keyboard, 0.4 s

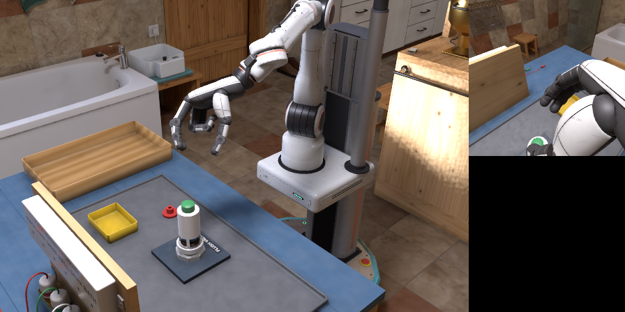R -90 627 1102, -17 80 -57, -96 0 29, 68, tips 22 22 176, 34 111 178, 9 112 177, -14 57 94, -31 55 85. Base. Camera 972, 0 51 86, 100 0 0

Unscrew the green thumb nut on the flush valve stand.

> a13 f41 s13 i14 e15 l7
